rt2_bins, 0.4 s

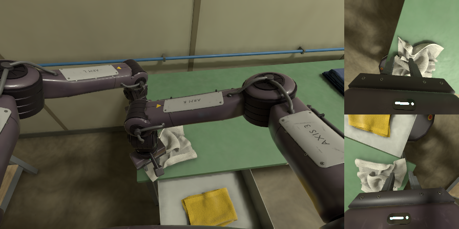R 374 80 958, 0 0 -100, -56 83 0, 38. L 560 130 957, 0 0 -100, 39 -92 0, 38. Base. Head 0 52. Camera 133 1 1579, 61 0 -79, 0 -100 0

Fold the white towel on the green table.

0 128 128 93 128 128 128 167 128 128 93 128 128 128 167 128 128 128 128 128
